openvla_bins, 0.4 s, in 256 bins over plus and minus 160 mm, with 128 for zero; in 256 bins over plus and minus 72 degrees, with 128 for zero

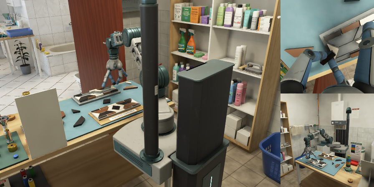R -167 -81 1593, 3 92 40, -82 -21 53, 11, tips 0 -14 158, 116 0 145, 0 17 158, -117 0 144. Base. Camera 1510, -3 -91 -42

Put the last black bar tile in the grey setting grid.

89 135 141 128 154 140 0 128 128 128 128 128 128 128 128 128 129 128 129 128 128 128
